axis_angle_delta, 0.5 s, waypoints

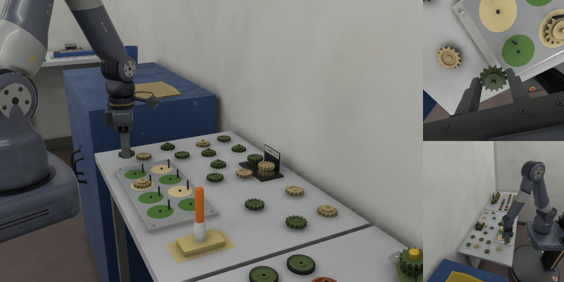R 364 91 859, 0 0 -100, -49 -87 0, 42. Base. Camera -113 -849 1275, 59 72 -36, 77 -64 -1

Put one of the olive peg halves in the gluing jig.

position: -0.9 -5.5 -0.3; rotation: 0.01 -0.02 1.00 1.4; gripper: 3.2
base: 0.0 0.0 0.0
